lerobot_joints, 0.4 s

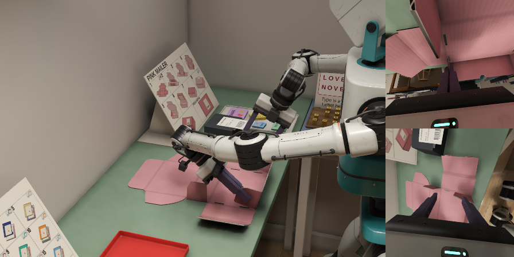R joints 70 40 -78 134 -127 100 -2, 407 -133 107, 42 -1 -91, -91 1 -42, 80. L joints 75 7 -94 45 114 -113 41, 392 90 45, -75 1 -66, -2 -100 0, 2. Torso joints 353. Base. Camera 155 1489 969, 25 -86 -44, -96 -27 -1
{"right_j1.pos": 70.0, "right_j2.pos": 40.4, "right_j3.pos": -78.2, "right_j4.pos": 134.4, "right_j5.pos": -127.3, "right_j6.pos": 99.8, "right_j7.pos": -2.2, "right_grip.pos": 62, "left_j1.pos": 74.7, "left_j2.pos": 6.6, "left_j3.pos": -93.6, "left_j4.pos": 45.0, "left_j5.pos": 113.6, "left_j6.pos": -113.5, "left_j7.pos": 41.1, "left_grip.pos": 2, "t1.pos": 352.7, "forward.pos": 0.0, "left.pos": 0.0, "turn_left.pos": 0.0}

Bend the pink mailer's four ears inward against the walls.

{"right_j1.pos": 69.3, "right_j2.pos": 40.6, "right_j3.pos": -78.8, "right_j4.pos": 134.1, "right_j5.pos": -128.4, "right_j6.pos": 99.0, "right_j7.pos": -2.5, "right_grip.pos": 62, "left_j1.pos": 74.8, "left_j2.pos": 6.6, "left_j3.pos": -93.7, "left_j4.pos": 45.0, "left_j5.pos": 113.4, "left_j6.pos": -113.4, "left_j7.pos": 41.3, "left_grip.pos": 27, "t1.pos": 352.6, "forward.pos": 0.2, "left.pos": -0.2, "turn_left.pos": 0.0}
